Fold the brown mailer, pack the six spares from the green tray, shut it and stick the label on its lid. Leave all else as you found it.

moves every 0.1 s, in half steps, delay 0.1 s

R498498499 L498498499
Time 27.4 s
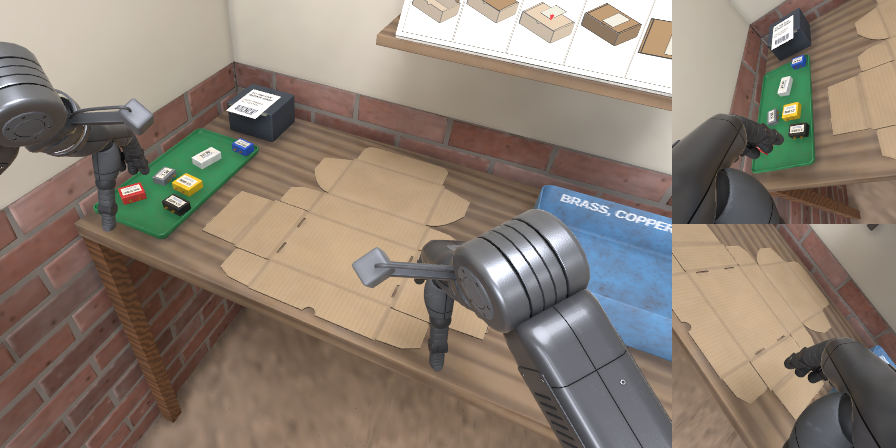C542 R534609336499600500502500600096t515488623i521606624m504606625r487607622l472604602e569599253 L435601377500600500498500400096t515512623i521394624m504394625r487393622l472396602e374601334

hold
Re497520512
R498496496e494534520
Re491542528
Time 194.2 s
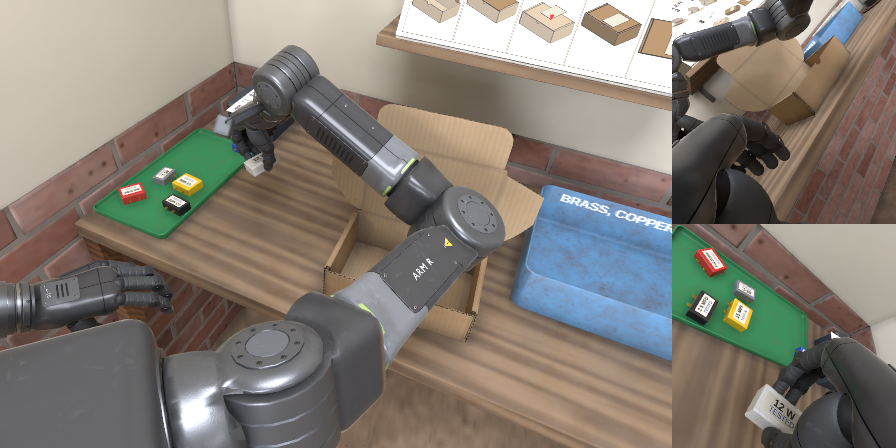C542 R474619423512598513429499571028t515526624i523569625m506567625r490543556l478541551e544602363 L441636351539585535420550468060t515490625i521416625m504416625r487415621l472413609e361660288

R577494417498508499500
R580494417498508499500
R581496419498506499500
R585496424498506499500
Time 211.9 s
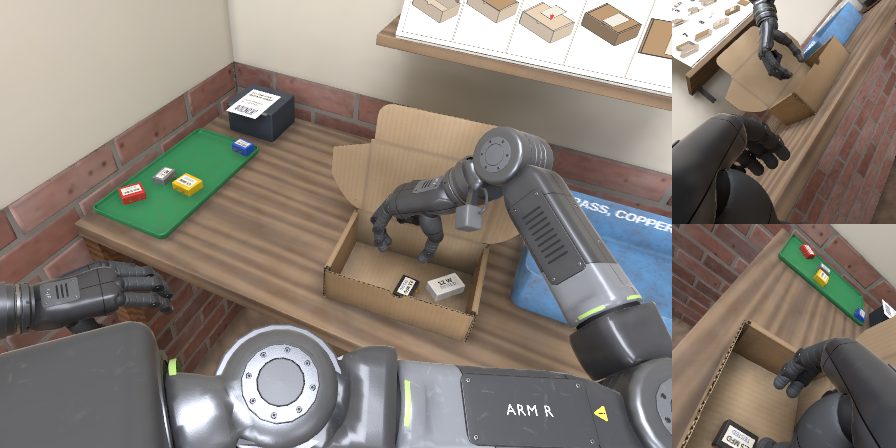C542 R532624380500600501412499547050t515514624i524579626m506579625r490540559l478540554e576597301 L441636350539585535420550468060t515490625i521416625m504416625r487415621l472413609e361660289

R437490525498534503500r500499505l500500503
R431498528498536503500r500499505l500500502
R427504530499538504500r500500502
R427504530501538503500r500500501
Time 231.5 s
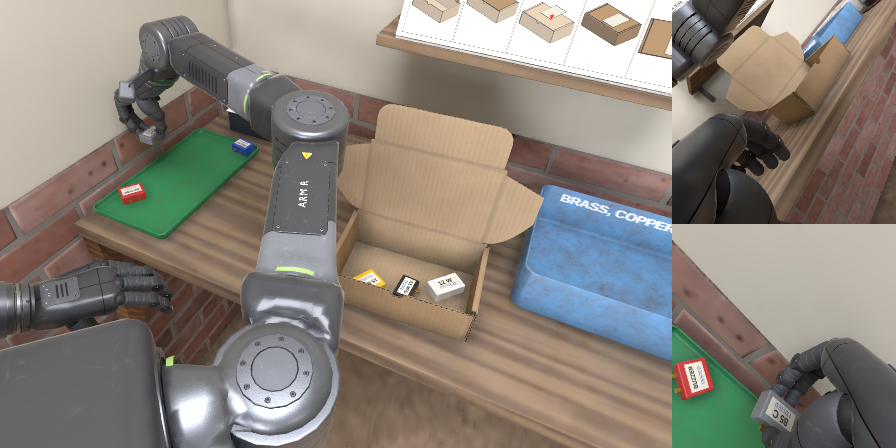C542 R418621446506598516407500536024t515526624i524565625m506565625r490542556l478541551e497580381 L440636351539585535420550468060t515490625i521416625m504416625r487415621l472413609e361660288

R598494440500514500500t501513497
R600492437500514500500t502515496i498491498m500494498
R598496436500514500500t502517495m500493497e611492461
R597494435500516500500t502518495i498490497m500492497
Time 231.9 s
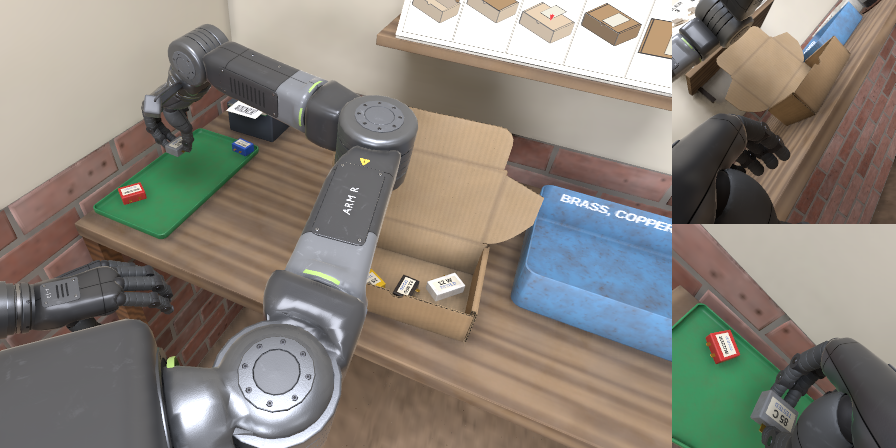C542 R436620435508598516410500544024t515527624i524565625m506565625r490543556l478542551e520579376 L441636351539585535420550468060t515490625i521416625m504416625r487415621l472413609e361660288

R596494437498516499500t502519495i499489497m500491497
R596494437498514499500
R597494438498514499500
R597494438498514499500
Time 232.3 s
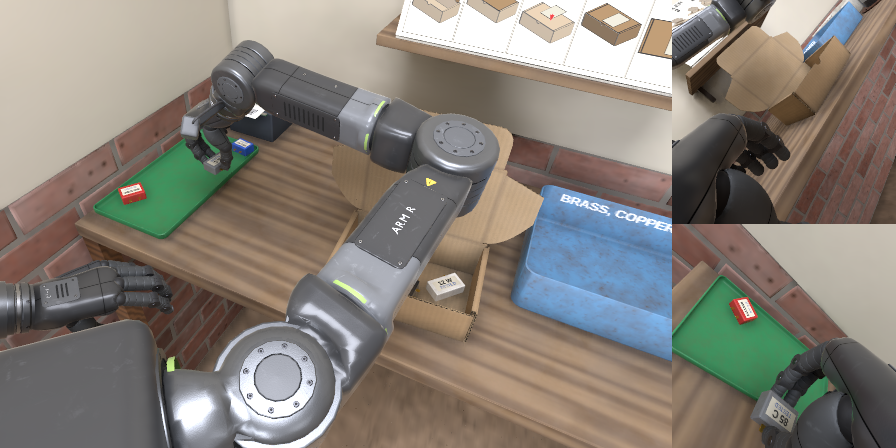C542 R456620422509598515415499553023t515527624i524565625m507565625r490543556l478542551e541579366 L441636351539585535420550468060t515490625i521416625m504416625r487415621l472413609e361660289

R598494436498516499500
R596494437498516499500
R597494438498514499500
R598494436498514499500
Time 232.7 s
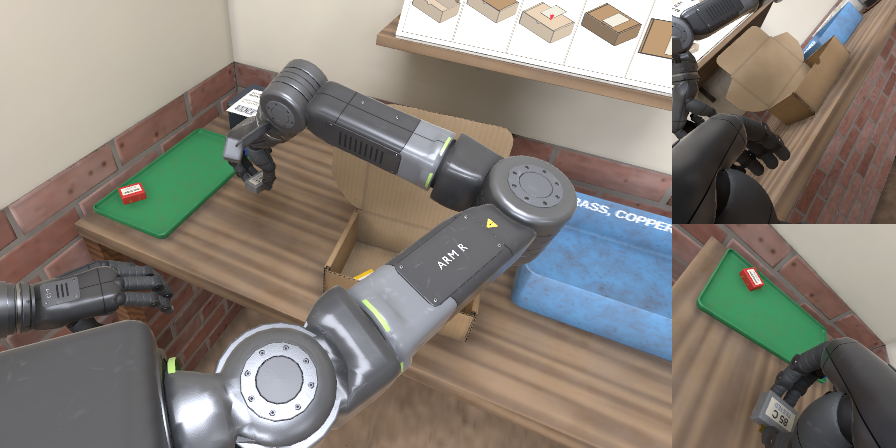C542 R476619409510598514422499562023t515527624i524564625m507564625r490543556l478542551e558583351 L441636351539585535420550468060t515490625i521416625m504416625r487415621l472413609e361660289

R598494436498514499500
R597492438498516499500
R597494438498516499500
R595496438498514499500e533544394 Le503500499
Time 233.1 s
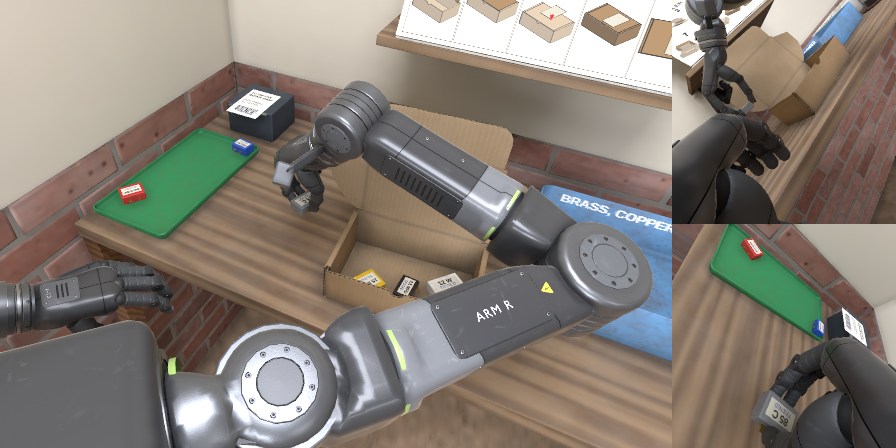C542 R496618396512599513429500570023t515527624i524564625m507564625r490543556l478542551e570589330 L441636351539585535420550468060t515490625i521416625m504416625r487415621l472413609e361660289

R590502442498514499500
R577512450500512500500
R563532460499510497500t502517496i498491498m499493498
R543548471499506497500t502514497i499492498m499495498
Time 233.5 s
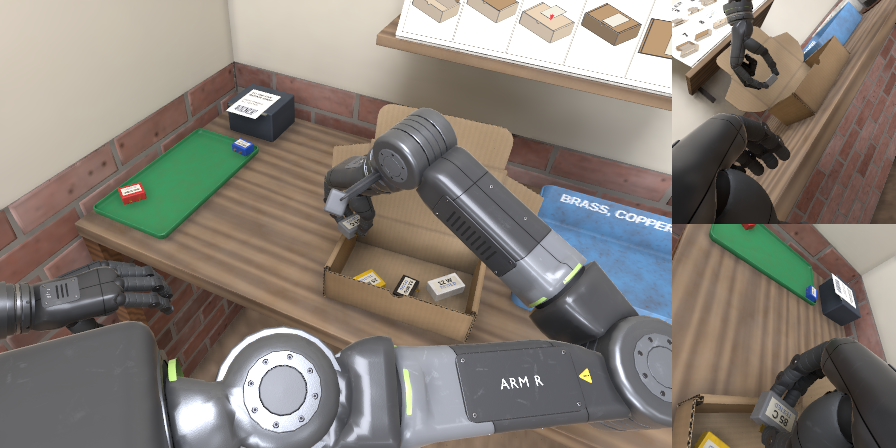C542 R515619385513599511436499577023t515527624i524564625m507564625r490543556l478542551e575597309 L441636350539585535420550468060t515490625i521416625m504416625r487415621l472413609e361660288

R523564484e500518447 Le502500501
R509572494e500512464
R500566500t501514496e501506477
R498554499t501516496m500494498e500502486
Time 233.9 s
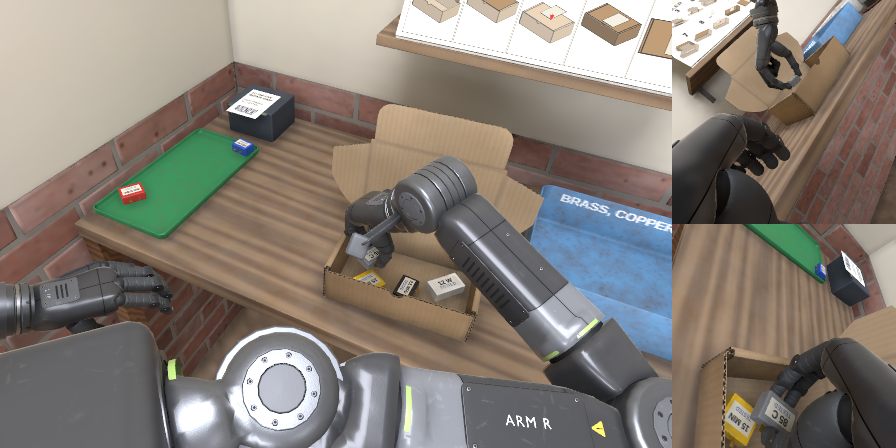C542 R521632381514598511438500578024t515526624i524565626m506565625r490543556l478541551e575601297 L441636350539585535420550468060t515490625i521416625m504416625r487415621l472413609e361660288

R497540501t502518495i498490497m500493498
R498528499t501511497i499494498m500496498
R498516499t500504499i500498499m500498499
Rt500499500i500501500m500501500
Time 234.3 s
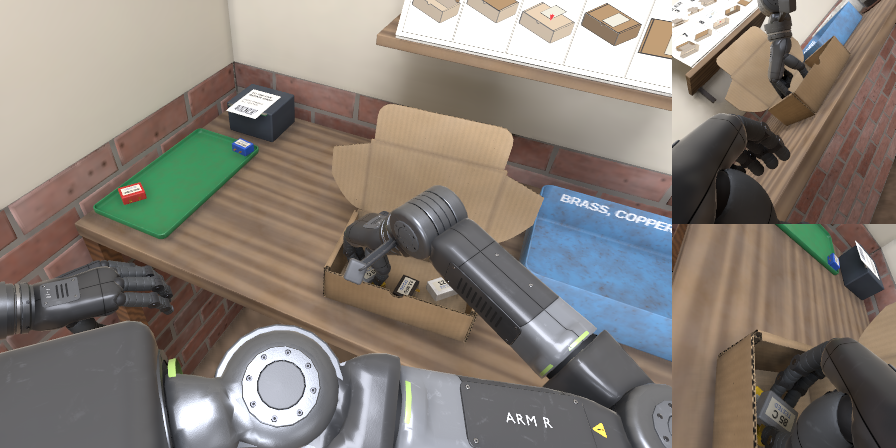C542 R521641381514598511438500578024t515526624i524565626m506565625r490543556l478542551e575601295 L441636350539585535420550468060t515490625i521416625m504416625r487415621l472413609e361660288

Rt500499500i500501500m500501500
Rt500498500i500502500m500502500
Rt500498500i500503500m500503500
Rt500495500i500506500m500505500r500499501l500499501
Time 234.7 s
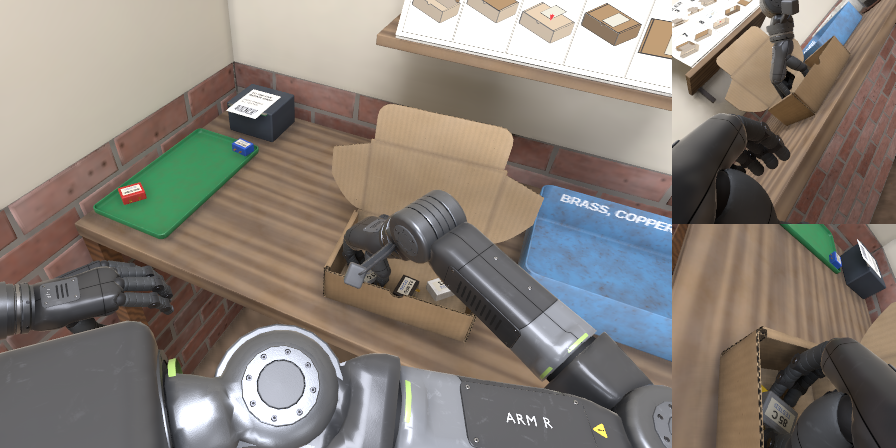C542 R521642381514598511438500578027t515524624i524566626m506566625r490543556l478542551e575601294 L441636350539585535420550468060t515490625i521416625m504416625r487415621l472413609e361660288

Rr500499502
Rm500503500r500498506l501498505
Rr500499504l501499504
Rr500499507
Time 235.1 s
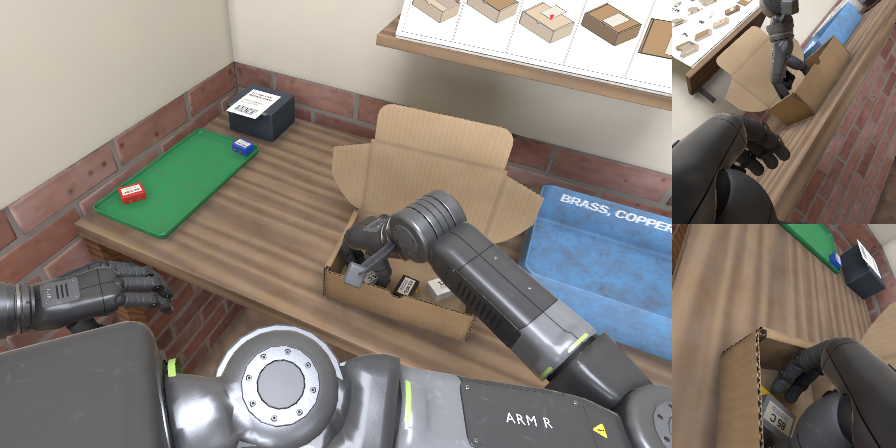C542 R521642381514598511438500578037t515520624i524572626m506571625r490542558l478540553e575601295 L441636350539585535420550468060t515490625i521416625m504416625r487415621l472413609e361660288

Rr500499505l500500502
R498494499
R499472502t501500500l500500502
R499446502t500501500r500500501
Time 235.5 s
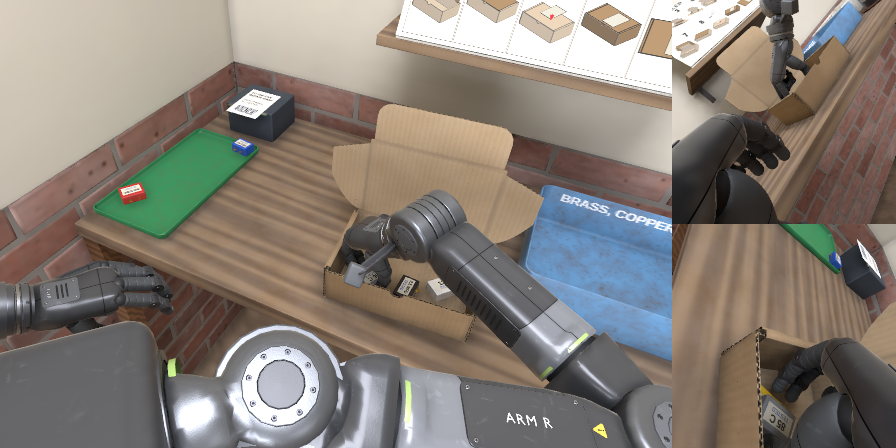C542 R521642381514598511438500578038t515520624i524572626m506572625r490540565l478539556e575601295 L441636350539585535420550468060t515490625i521416625m504416625r487415621l472413609e361660288

R497424501t500502500l500500502e501504520
R492412502500498500500t500498500i499503500m500504500
R473422511502492501500t500492500i499509500m500510500
R453444519503484499500t500489500i500511500m500512500l501500501
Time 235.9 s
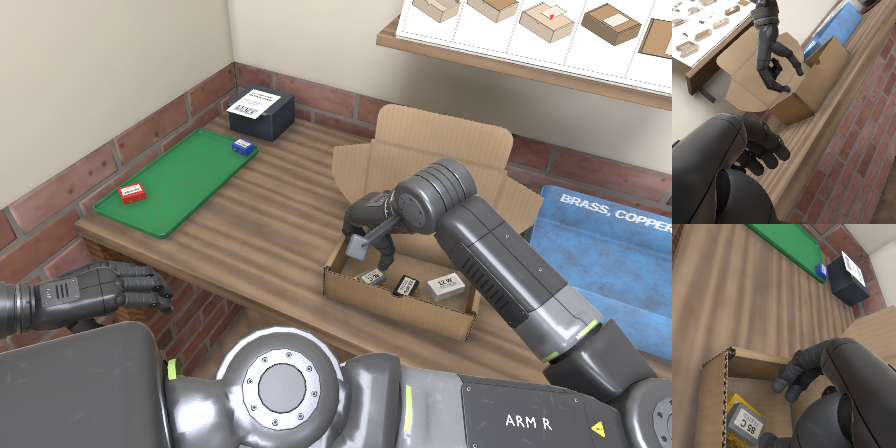C542 R521628381514598511437500578037t515520624i524573626m506572625r490540566l478539558e575601298 L441636350539585535420550468060t515490625i521416625m504416625r487415621l472413609e361660288

R429470530503474499500
R409490538503466499500
R399502543504462498500
R399506543506462499500
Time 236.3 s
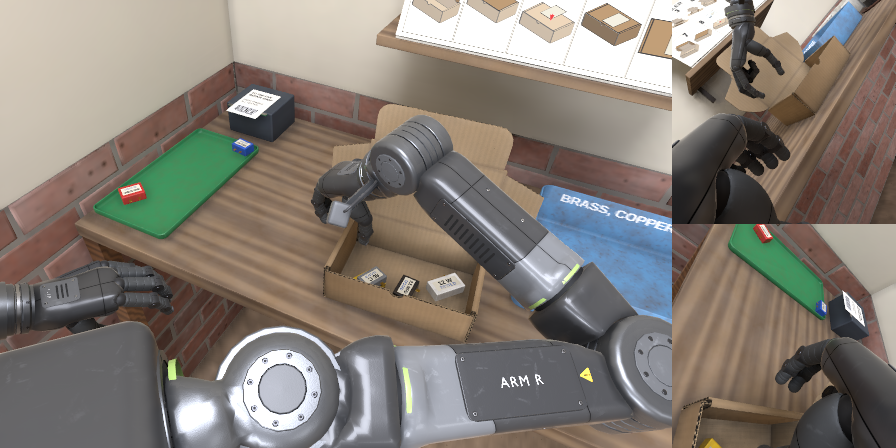C542 R508620387512598515425499566059t515510624i524583626m506584625r490540566l479539559e575595314 L441636350539585535420550468060t515490625i521416625m504416625r487415621l472413609e361660288

R400506541506462499500
R400504541506462499500
R399504543507462500500
R399504543506462502500
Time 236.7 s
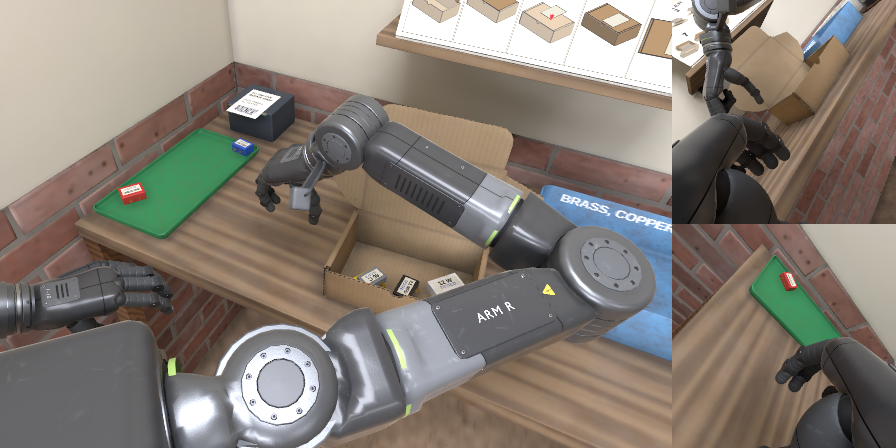C542 R487622396508597521410498543060t515510624i524584626m506584625r490540566l479539559e568588334 L441636351539585535420550468060t515490625i521416625m504416625r487415621l472413609e361660288

R400506541506462502500e439472587
R399504543506462502500
R402502542507462500500
R400504541506462499500
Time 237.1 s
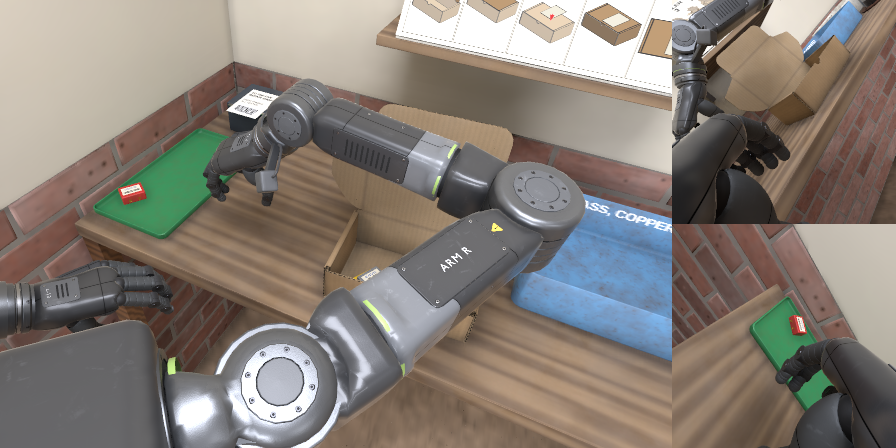C542 R466623406502597526402497517060t515510624i524584626m506584625r490540566l479539559e556582353 L441636351539585535420550468060t515490625i521416625m504416625r487415621l472413609e362660288

R399504543506462499500
R402504542506462502500
R402502542506462502500e406500557
R403504541507462500500
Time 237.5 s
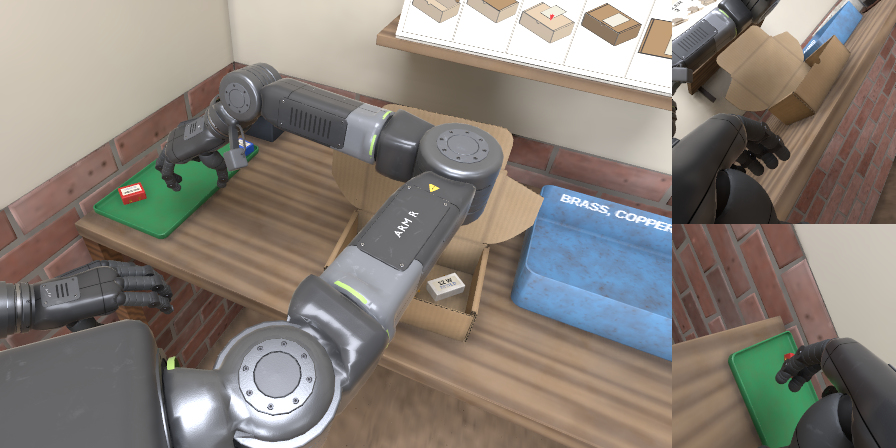C542 R445625415495596528401497490060t515510624i524584626m506584625r490540566l479539559e538581368 L440636351539585535420550468060t515490625i521416625m504416625r487415621l472413609e362660288

R400502541507462500500
R400504541506464499500
R402504542506464499500
R408504540507464500500
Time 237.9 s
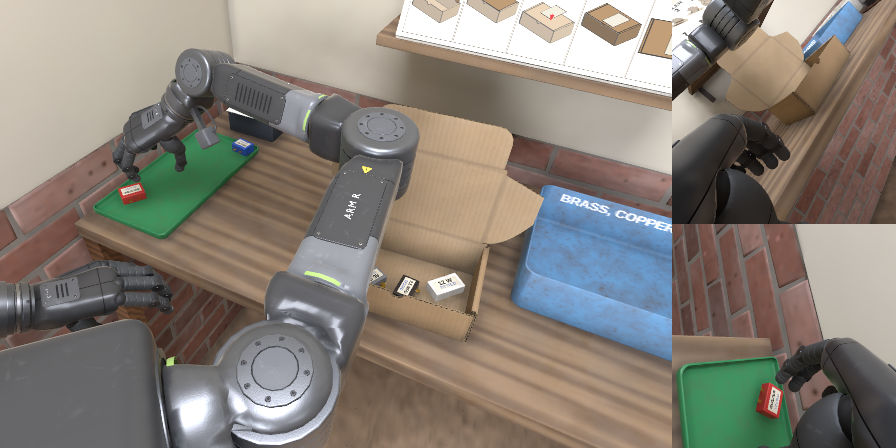C542 R424626424487595529407499463060t515510624i524584626m506584625r490540566l479539559e515583378 L441636351539585535420550468060t515490625i521416625m504416625r487415621l472413609e362660288

R441502523504476501500
R478498507
hold
hold
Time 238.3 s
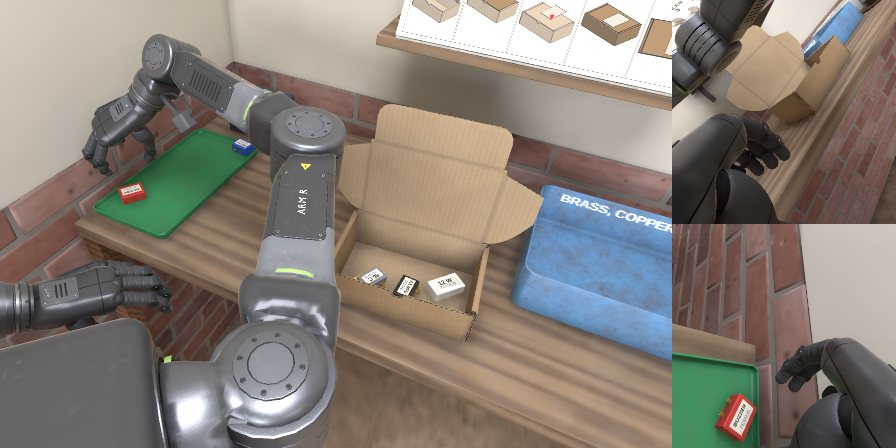C542 R411627430482594528415500448060t515510624i524584626m506584625r490540566l479539559e496586381 L440636351539585535420550468060t515490625i521416625m504416625r487415621l472413609e362660288

hold
R498498499
hold
R498498499
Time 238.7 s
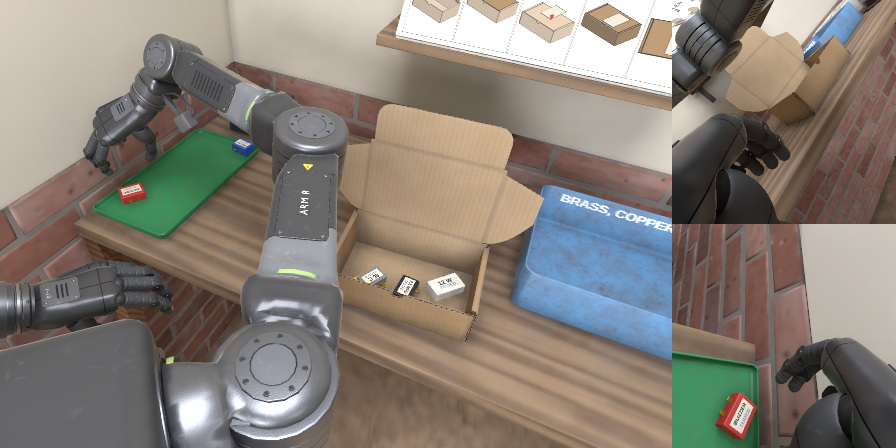C542 R411627430482594529415500448060t515510624i524584626m506584625r490540566l479539559e496586381 L441636351539585535420550468060t515490625i521416625m504416625r487415621l472413609e362660288

hold
hold
R499498497
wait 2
R495524504
R489550509e477520502
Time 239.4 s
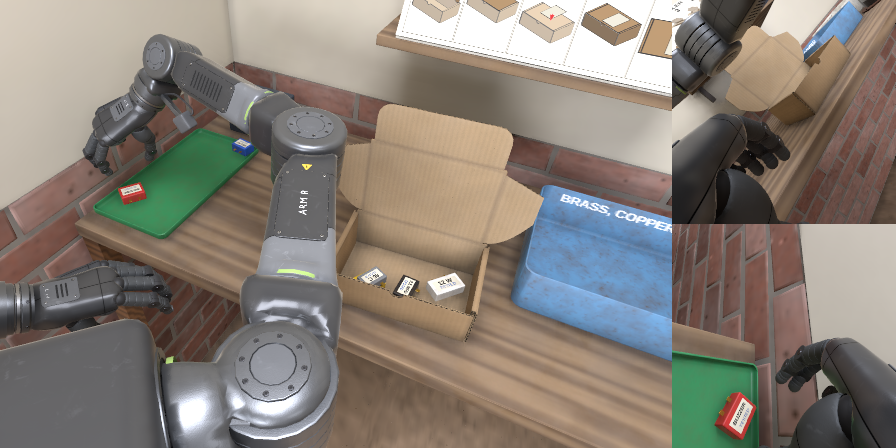C542 R411627430482594529415500448060t515510624i524584626m506584625r490540566l479539559e496586381 L440636351539585535420550468060t515490625i521416625m504416625r487415621l472413609e362660288

R488562511
R491554511
R493546507502502501500
R495538504
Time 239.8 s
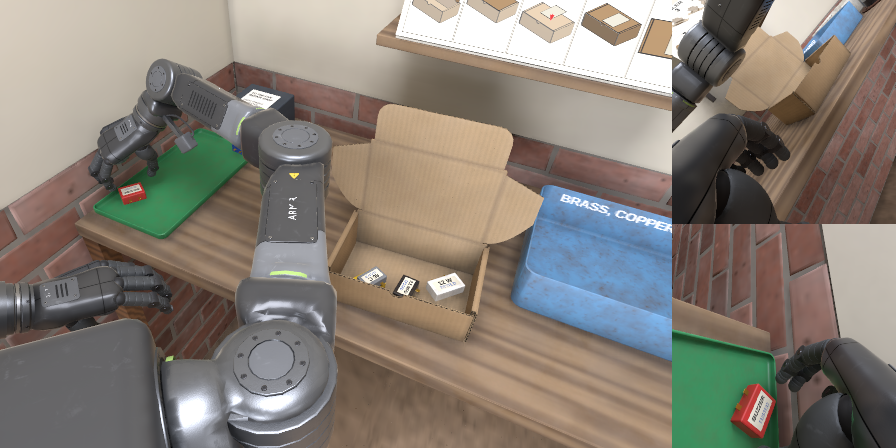C542 R409639433482594529414500448060t515510624i524584626m506584625r490540566l479539559e492591381 L440636351539585535420550468060t515490625i521416625m504416625r487415621l472413609e362660288

R497530501
R501524498
R501514498
R499502497
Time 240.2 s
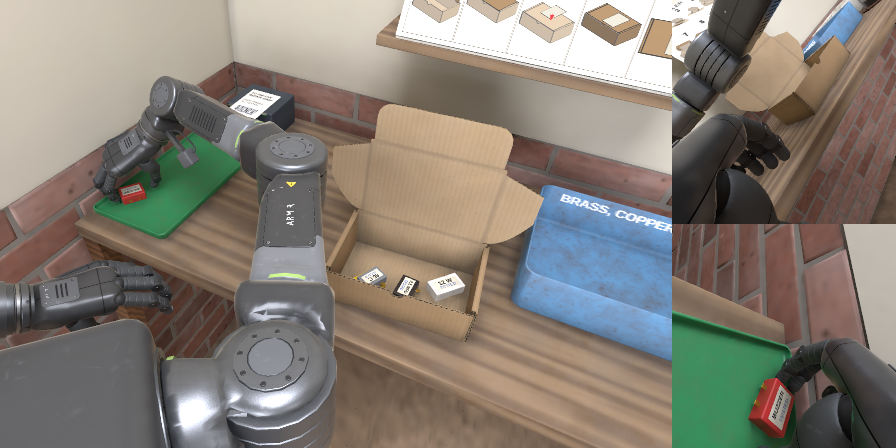C542 R409646434482594529414500449060t515510624i524584626m506584625r490540566l479539559e491595381 L440636351539585535420550468060t515490625i521416625m504416625r487415621l472413609e362660288

hold
Rt500504500i500497500m500497500
Rt500506500i500495500m500495500
R501498498
